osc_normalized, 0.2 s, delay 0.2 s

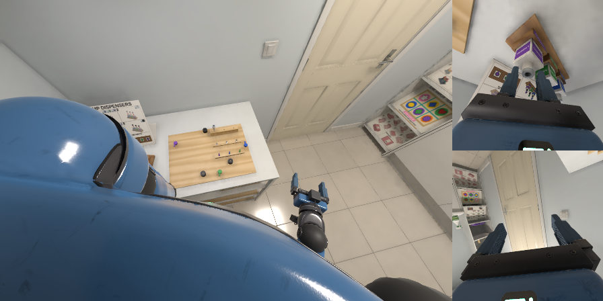R 392 -203 315, 94 4 -34, -4 100 0, 94. L 252 673 134, 14 32 -94, -91 42 1, 38. Base. Camera 90 26 908, 44 19 -88, 40 -92 0

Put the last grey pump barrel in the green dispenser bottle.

[0.000, 0.000, 0.000, 0.000, 0.000, 0.000, -1.00, 0.031, -0.024, 0.121, -0.001, 0.000, -0.014, 0.20, 0.000, 0.000, 0.000]
